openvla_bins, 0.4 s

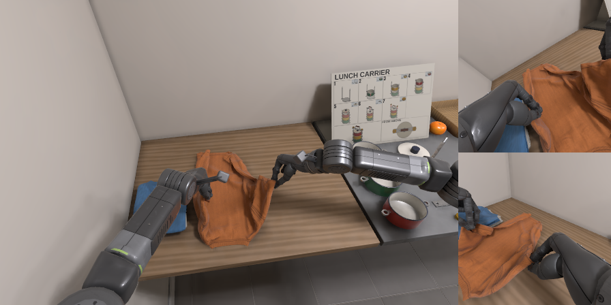R 144 94 824, -40 77 50, -38 -63 68, 0, tips 14 39 125, 22 47 125, 7 48 126, -10 43 56, -22 42 51. L -65 126 795, 24 66 71, 9 71 -69, 0, tips 14 -41 125, 22 -45 124, 7 -53 126, -10 -43 56, -22 -42 51. Base. Camera 764, -4 -72 -69

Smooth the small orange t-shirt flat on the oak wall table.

128 128 128 128 128 128 0 128 128 128 128 128 128 128 128 128 128 128 128 128 128 128 94 135 126 128 117 129 0 128 128 128 128 128 128 128 128 128 128 128 128 128 128 128 128 128 128
